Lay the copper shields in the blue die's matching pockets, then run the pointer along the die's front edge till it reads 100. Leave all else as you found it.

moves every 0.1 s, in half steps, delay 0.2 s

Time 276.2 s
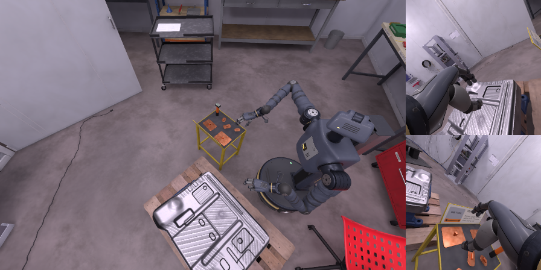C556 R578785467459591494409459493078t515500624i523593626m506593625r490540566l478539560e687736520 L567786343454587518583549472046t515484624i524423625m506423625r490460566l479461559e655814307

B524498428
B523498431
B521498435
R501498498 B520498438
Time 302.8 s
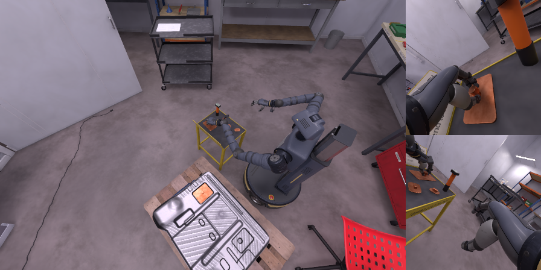C556 R626813532464591520423459549078t515500624i523593626m506593625r490540566l478539560e742764512 L513840506473594520576534444016t516471624i524441625m506439625r490460563l479460557e568811406

L502440488502498501500t501483495r500500497l500500498e483490489
L503420474502494501500t502481494i497510496m499508496r500500497l500500498
L505410457501492503500l500499498
L506406444501490503500r500499498l500499498
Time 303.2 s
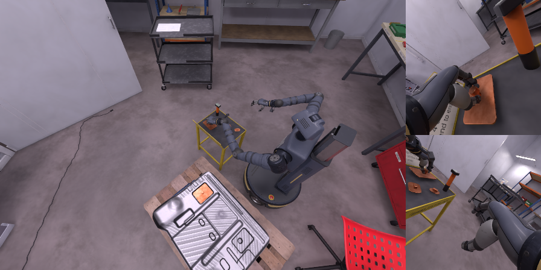C556 R626813532464591520423459549078t515500624i523593626m506593625r490540566l478539560e742764512 L513832504472594520577534445016t515472624i524442625m506440625r490460560l479460554e565810404

L505408434501488503500r500499498l500499498e473496469
L505412427501486503500e466490464
L501418422500486500500e468488465
L499426416500486500500r499499499l500499499e475492465
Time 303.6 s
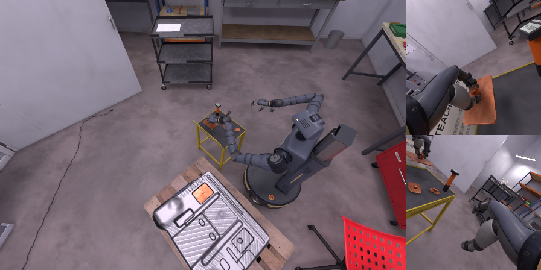C556 R626813532464591520423459549078t515500624i523593626m506593625r490540566l478539560e742764512 L514813491469593519580536452015t515471624i523442625m506440625r490459557l478459552e559810396

L493440408499486502500e478498456
L487456402499486502500e479502447
L480470397500484500500r500498499e480506437
L477484394500484500500
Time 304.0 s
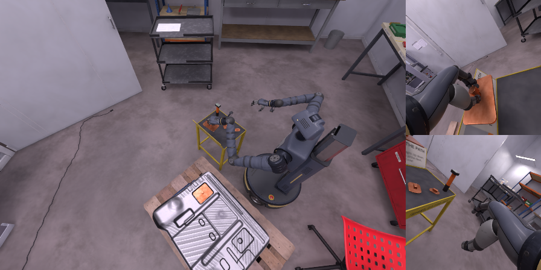C556 R626813532464591520423459549078t515500624i523593626m506593625r490540566l478539560e742764512 L513800475466593516584537460015t515471624i523442625m506440625r490458556l478458551e555809389

L475492393499484502500
L475498395499486502500
L475506395500486500500
L477514396500484500500
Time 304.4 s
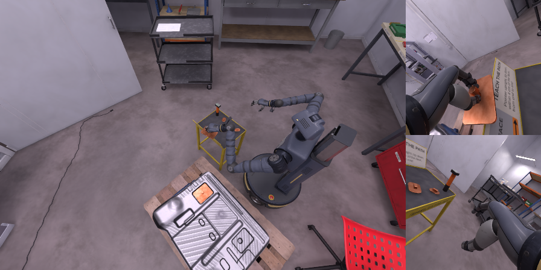C556 R626813532464591520423459549078t515500624i523593626m506593625r490540566l478539560e742764512 L508797449464592512588538471015t515471624i523442625m506440625r490457555l478458551e552812370

L479520396500482500500e509510412
L480526399498482499500e512506411
L482532399499482497500
L483536402499482497500
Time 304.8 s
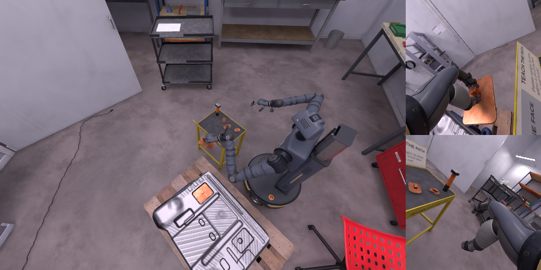C556 R626813532464591520423459549078t515500624i523593626m506593625r490540566l478539560e742764512 L503802426462592508591538482015t515471624i523442625m506440625r490457555l478458551e555815350

L485536403499482497500
L485538403499482497500
L487538403498482499500
L489538402498482499500
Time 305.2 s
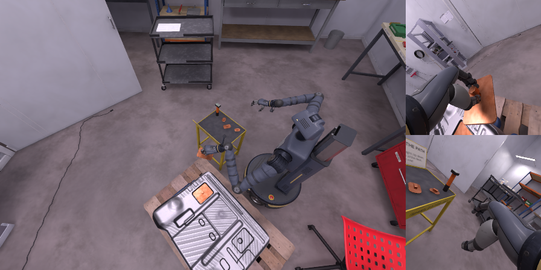C556 R626813532464591520423459549078t515500624i523593626m506593625r490540566l478539560e742764512 L499810406464593503593537493015t515471624i523442625m506440625r490457555l478458551e560816337

L492538401499480497500e545494429
L494538402499480497500e549494437
L498536401500482500500e557500444
L502534401500482500500e561504450
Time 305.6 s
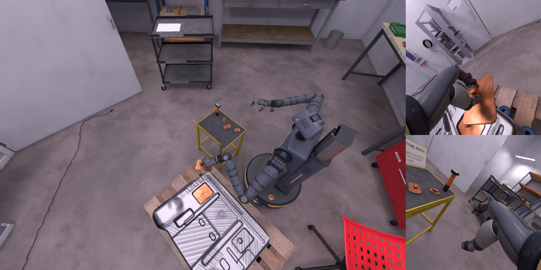C556 R626813532464591520423459549078t515500624i523593626m506593625r490540566l478539560e742764512 L497819384465594498593535506015t515471624i523442625m506440625r490457555l478458551e570815320

L507532400498480499500e563504457
L513530400498480499500e566506465
L520530401498482499500e571506469
L524528400500482500500e574506472
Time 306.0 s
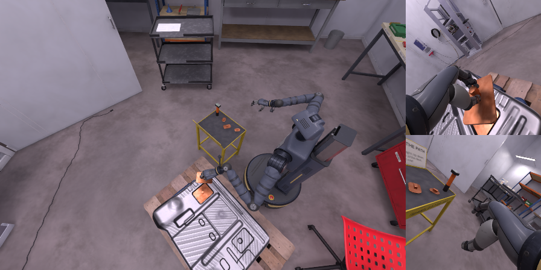C556 R626813532464591520423459549078t515500624i523593626m506593625r490540566l478539560e742764511 L497828362466594493592534519015t515471624i523442625m506440625r490457555l478458551e584816309

L528524402500482500500e575504476
L532522403498482499500t501481494m500507497e573502482
L536520402498480499500e574500485
L542520404500480500500e573496486
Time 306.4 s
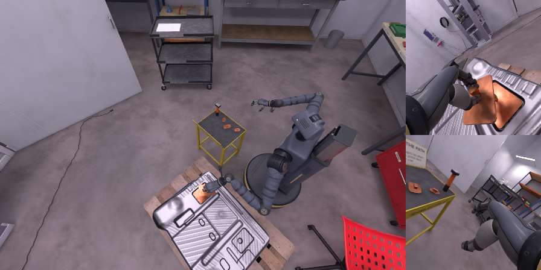C556 R626813532464591520423459549078t515500624i523593626m506593625r490540566l478539560e742764512 L502835339468594489589534532015t515471624i523442625m506440625r490457555l478458551e601817302

L547516407500482500500e574494489
L551512408498482499500e575492493
L555510409498482499500e573490497
L558510411500482500500e573486499
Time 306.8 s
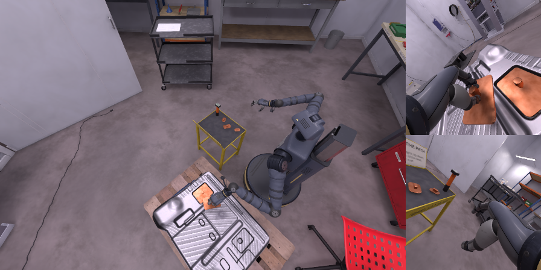C556 R626813532464591520423459549078t515500624i523593626m506593625r490540566l478539560e742764512 L512841315470594484583533545015t515471624i523442625m506440625r490457555l478458551e622816299

L563506415500482500500e572484501
L566502418500482500500e572494514
L570500419500482500500e570510534
L573500423498480499500e566512541
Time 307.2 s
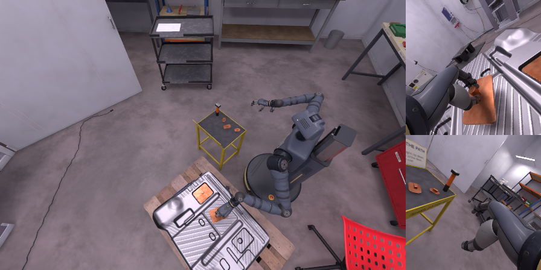C556 R626813532464591520423459549078t515500624i523593626m506593625r490540566l478539560e742764512 L524843297473594481577533555015t514471624i523442625m506440625r490457555l478458551e634814299

L576500426498480499500e564496530
L578500427500482500500e563482519
L580502427500482500500e560478518
L577504430498482499500e553480519
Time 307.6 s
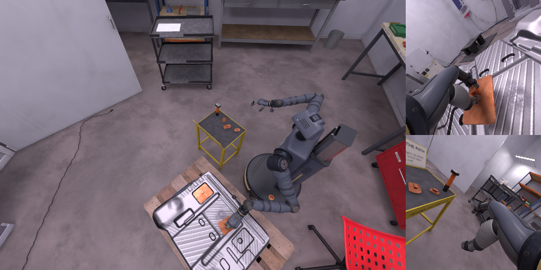C556 R626813532464591520423459549078t515500624i523593626m506593625r490540566l478539560e742764512 L540844280476594477568533565015t514471624i523442625m506440625r490457555l478458551e650815307

L570510438497484501500e544484518
L562516446499486502500
L549522460500488500500
L533528474498492499500
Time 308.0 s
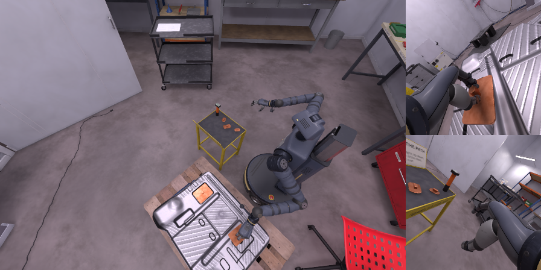C556 R626813532464591520423459549078t515500624i523593626m506593625r490540566l478539560e742764512 L557846264479594474559534574015t514471624i523442625m506440625r490457555l478458551e662811311

L516528487500496500500
L505520498500498500500
L501508503
L501500503
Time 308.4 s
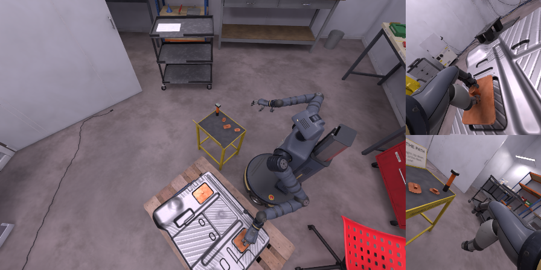C556 R626813532464591520423459549078t515500624i523593626m506593625r490540566l478539560e742764512 L565853257481594472554534577015t514471624i523442625m506440625r490457555l478458551e665812315

hold
hold
L500500500501498503500e501496498
L498506499500498504500e501496498
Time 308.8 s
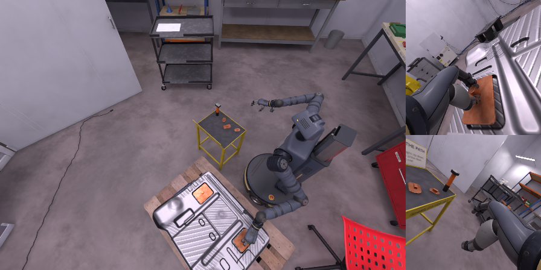C556 R626813532464591520423459549078t515500624i523593626m506593625r490540566l478539560e742764512 L565855258481594472554534577015t514471624i523442625m506440625r490457555l478458551e665813316

L498510499500498504500e501498498
L500510500500498504500e500500500
L502510501e499502502
L502512501t503481494e499504504
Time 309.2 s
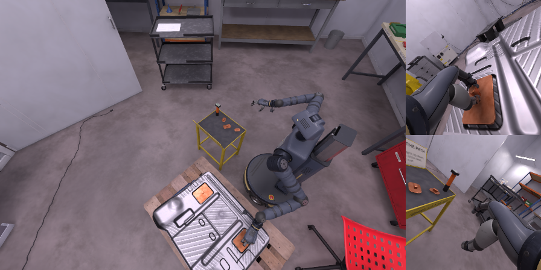C556 R626813532464591520423459549078t515500624i523593626m506593625r490540566l478539560e742764512 L565857257478594472551535578015t514471624i523442625m506440625r490457555l478458551e664813316

L499510502e497504503
L499506502
hold
hold
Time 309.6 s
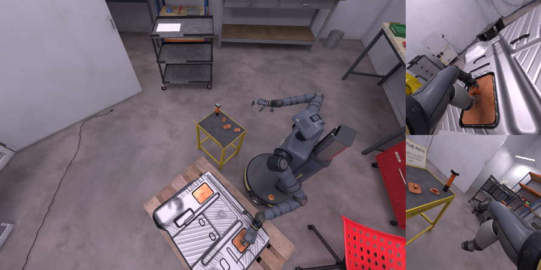C556 R626813532464591520423459549078t515500624i523593626m506593625r490540566l478539560e742764512 L565860257478593472551535579015t515471624i523442625m506440625r490457555l478458551e664814317

hold
L500500500t502486496i499507498m500505498
Lt501495499i500502499m500502499
L500498500t500501500i500499500m500499500
L500496500t500502500i500498500m500498500
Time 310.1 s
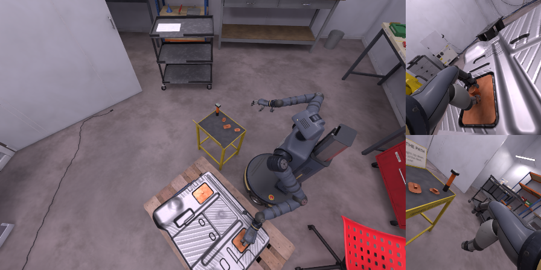C556 R626813532464591520423459549078t515500624i523593626m506593625r490540566l478539560e742764512 L565860257478593472551536578015t515471624i524442625m506440625r490457555l478458551e664814317

L500496500t500503500i499497500m500497500
L500492500t500504500i499496500m500496500
L502480501t500509500i500487500m500490500r500502504l500502503
L499470502t500508500m500491500r500501503l500501503
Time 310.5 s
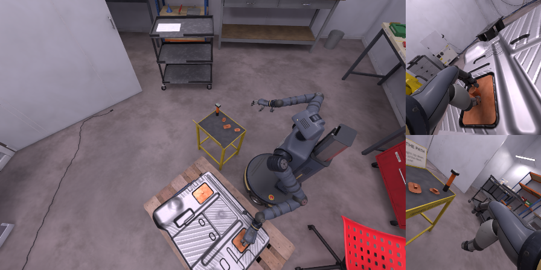C556 R626813532464591520423459549078t515500624i523593626m506593625r490540566l478539560e742764512 L565860257478593472551535578021t515475624i524439626m506438625r490457555l478458551e664814317

L486460514500506500500t500504500r500502507l501502506
L469454531501514498500t500498500m501497500r500501503l501501503
L450460550503520499500r500503504l501502504
L435472566503524499500r500502503l501501503e475488465
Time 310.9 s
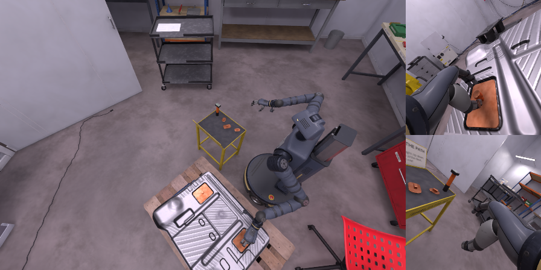C556 R626813532464591520423459549078t515500624i523593626m506593625r490540566l478539560e742764512 L563853259477593473552536577040t515483624i524427626m506428625r490458559l478459554e665811314

L429484572501526498500r500500504e465498468
L430492574501526498500r500499503l500500502e459504472
L429494578502526501500e455506473
L429496578502528501500e449512477
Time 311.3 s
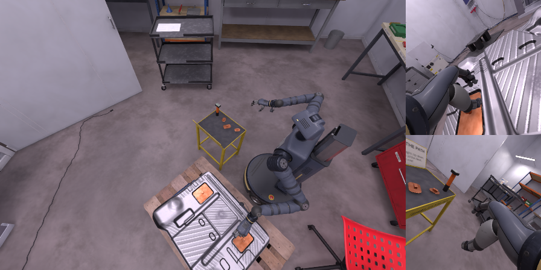C556 R626813532464591520423459549078t515500624i523593626m506593625r490540566l478539560e742764512 L550847272474594478565534568038t515480624i524426626m507427625r490461564l479461558e660808307

L429498578500528500500e444532494
L432498580500526500500e442532500
L434494580500526500500e440518491
L438492582501526498500
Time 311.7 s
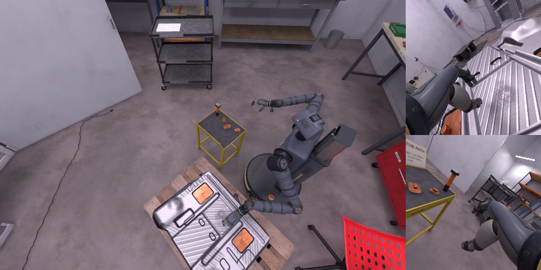C556 R626813532464591520423459549078t515500624i523593626m506593625r490540566l478539560e742764512 L532846292470594485579534551037t515480624i524426626m507427625r490460566l479461559e645814303

L443492586501526498500
L444488588500526500500
L448486589500526500500e433500486
L453484592500526500500e432496488
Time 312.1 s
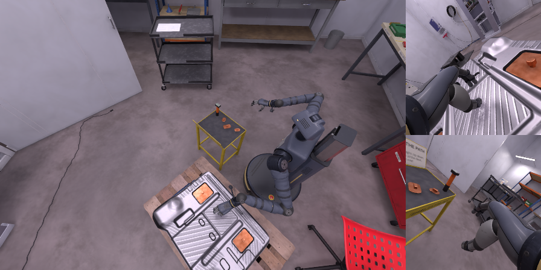C556 R626813532464591520423459549078t515500624i523593626m506593625r490540566l478539560e742764512 L520845309469594490587533536037t515480624i524426626m507427625r490460566l479461559e634816301

L457482593500526500500e431496492
L461478594502526501500
L465476596502526501500
L468474597500526500500
